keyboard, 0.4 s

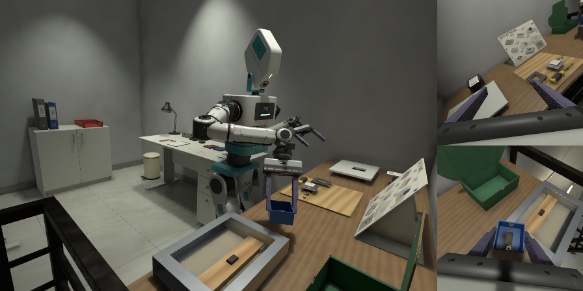R 224 360 661, -9 83 -55, -99 0 15, 73. L 663 282 1433, 40 42 -81, -92 23 -33, 128. Base. Camera 1296, 1 23 97, 100 -4 0

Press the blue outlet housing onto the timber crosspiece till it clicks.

R> a90 r5 s69 e17 x10
